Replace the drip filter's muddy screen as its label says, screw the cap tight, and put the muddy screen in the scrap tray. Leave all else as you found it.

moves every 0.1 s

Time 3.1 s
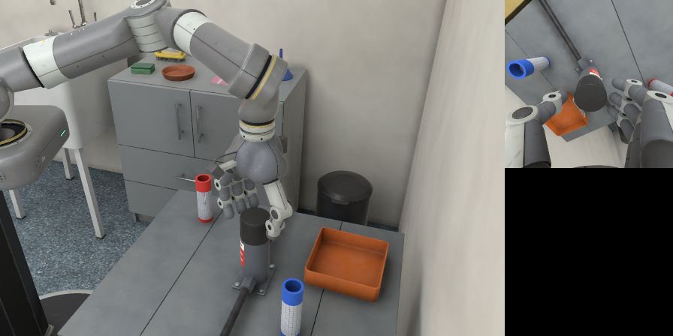C532 R504635424500600500440500580075t500450676i530548678m500548678r470548678e448564505

R500506500t500504500i500496500m500496500r500496500
Rt500512500i500488500m500488500r500488500
Ri500488500m500488500r500488500
Rt500512500i500488500m500488500r500488500
R500500500t500512500i500488500m500501500r500488500
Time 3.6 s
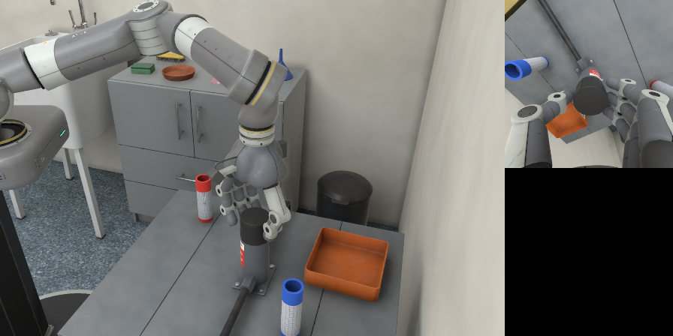C532 R504636424500600500440500580056t500461676i530537678m500540678r470537678e448566505

Rt500502500i500499500m500498500r500499500
Rt500509497i500498499m500493498r500498499
Rt500519493i500494497m500485496r500494497
R500500500500498500500t500526490i500488496m500481496r500488496
R500499501500485500500t500525491
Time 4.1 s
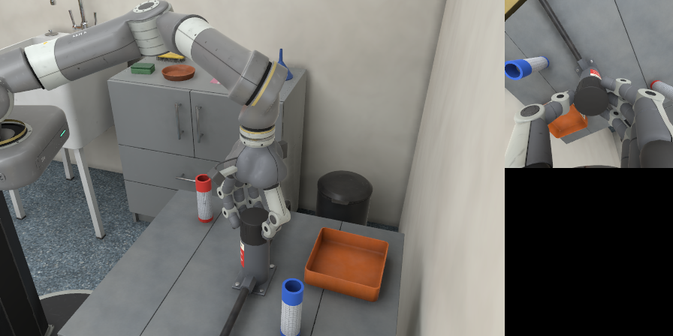C532 R505637424500600500439500579051t500466675i530528676m500541678r470527676e448566505

R499498502500470500500t500527491i500490498m500476495r500491498
R500497502500457500500r500493499
R500497502499448500500
R499497502499445500500
R499497502500445500500e491475492
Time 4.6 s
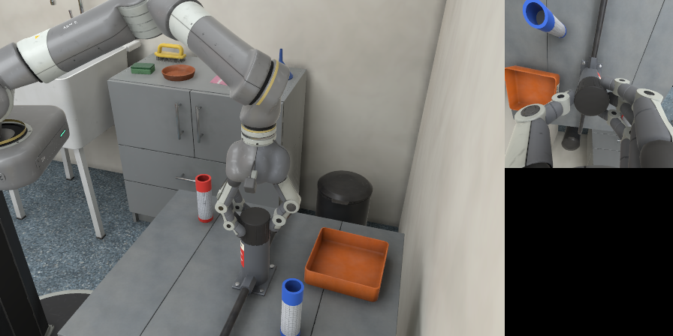C532 R505636425500600500401500510050t500467675i530527676m500540678r470525676e445554502

R499497501500445500500
R499497501500445499500
R498497501500446499500t500525492
R499497501500447500500
R499497501500446500500t500524492i500492498m500477495r500495498
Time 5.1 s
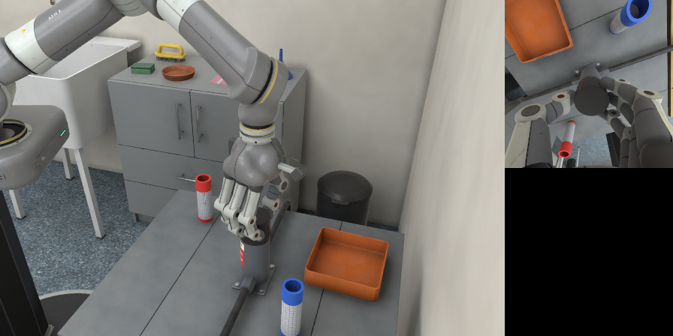C532 R504636425500600500441500419050t500467675i530527677m500541678r470525676e439540495

R499497500500446500500t500523492e490481484
R499497500500446500500t500522493m500477496r500495499
R499497500501446500500i500493498m500478496
R499497499501447500500
R500497499501447500500
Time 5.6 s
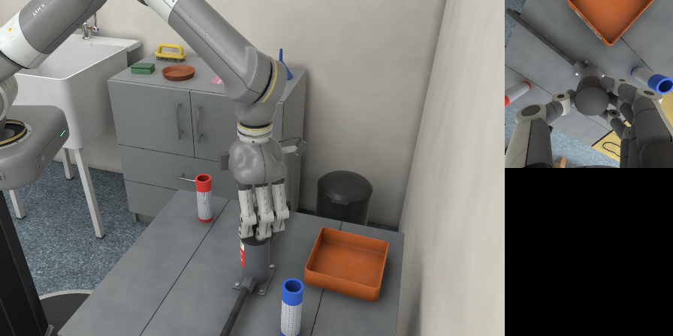C532 R503636425500600500540500409051t500467675i530527677m500541678r470525676e433530485

R500497499501446500500e491488483
R500497499501446500500t500521494m500479496r500496499
R501497500500446500500i500494499r500497499
R501497500501446500500t500520494m500480496
R501497500501446500500i500495499
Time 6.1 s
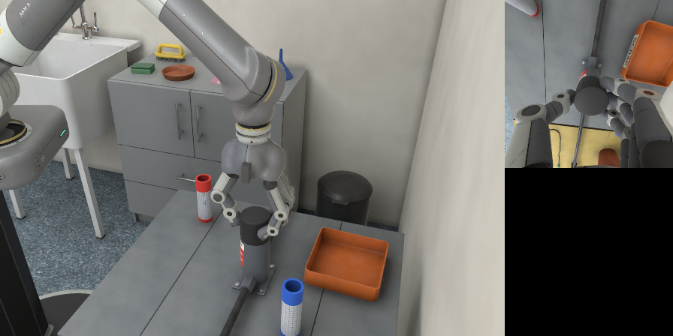C532 R503635424500600500599500489051t500466676i530527677m500540679r470525676e428525475

R501497500500446500500t500519494
R501497501500447500500m500481496r500498499e494496486
R501497501501447501500t500518494i500496498
R501497501500446501500t500518495i500496499
R501497501500446500500
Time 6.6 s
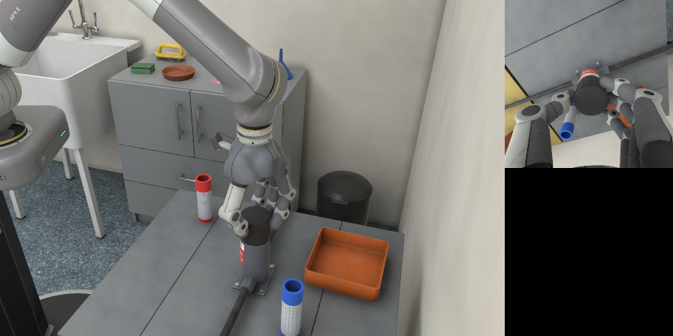C532 R503635423500600500560500580051t500466676i530527677m500540679r470525676e425522465

R501497502500446500500
R501497502500446501500
R501497502500446501500e496499488
R501497502501448500500
R500497502501455500500
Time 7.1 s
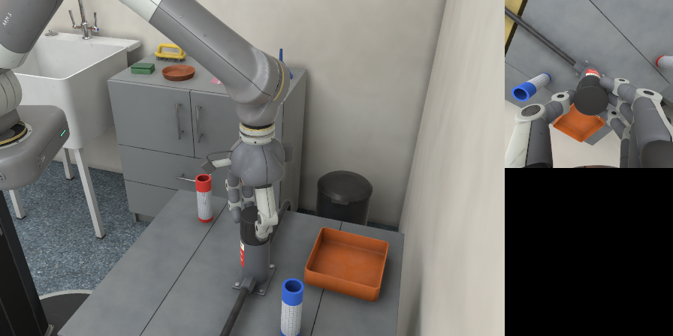C532 R504635424500600500462500592051t500466676i530527677m500540679r470525676e422522457

R500497502500464500500
R500497502500479500500
hold
R499497501
hold
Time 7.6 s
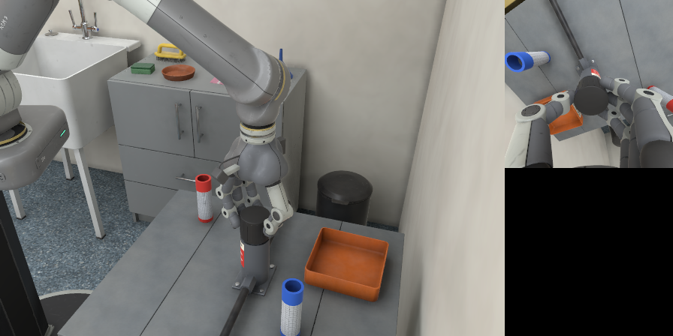C532 R505635424500600500432500573051t500466676i530527677m500540679r470525676e421522454

Rt500513497i500497499m500486498r500499500
Rt500505499i500499500m500495500
Rt500499500i500501500m500501500r500501500
Rt500498500i500502500m500502500r500502500
Rt500497500i500504500m500503500r500504500
Rt500497500i500505500m500504500r500505500
Rt500488499i500515500m500510499r500516501
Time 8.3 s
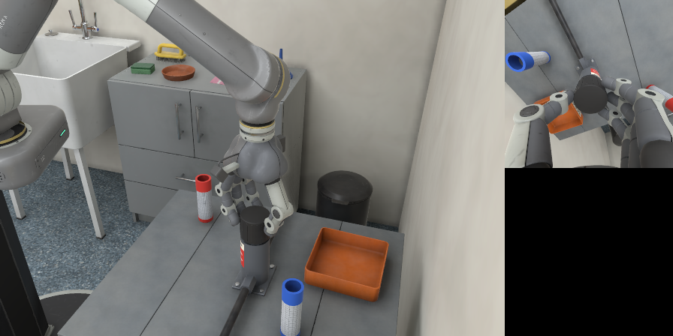C532 R504634424500600500432500574058t500462676i530531677m500543679r470529677e421521454

Rm500507499r500515501
Rt500492500i500511501m500502499r500513501
Rt500497500m500496500
R500500500500502500500m500496500
R500502499500515500500i500501500
